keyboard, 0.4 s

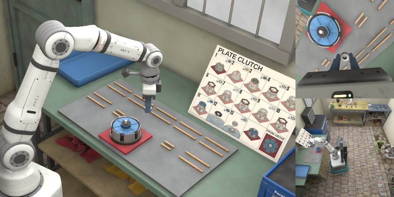R 50 1064 1418, 0 100 0, -2 0 100, 28. Base. Camera 1176, 3 59 81, 100 -5 0

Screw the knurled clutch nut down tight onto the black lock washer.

> a55 r18 s44 q8 x28
